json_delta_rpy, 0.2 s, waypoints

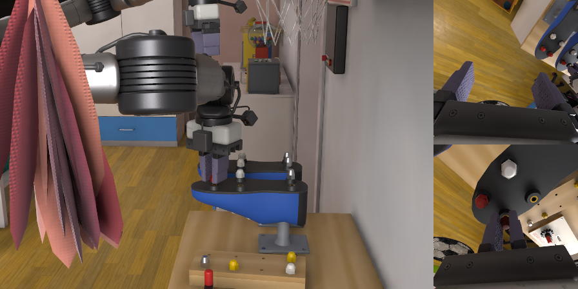R 517 -34 157, 0 0 -100, 73 -68 0, 14. L 545 297 362, 5 -4 -100, 13 -99 4, 94. Camera 375 -1044 500, 14 95 -27, 99 -15 -1

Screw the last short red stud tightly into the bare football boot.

{"right": {"position": {"x": -0.2, "y": -0.1, "z": -4.4}, "grip": 0.00}, "left": {"position": {"x": 0.0, "y": -0.3, "z": -0.3}}}
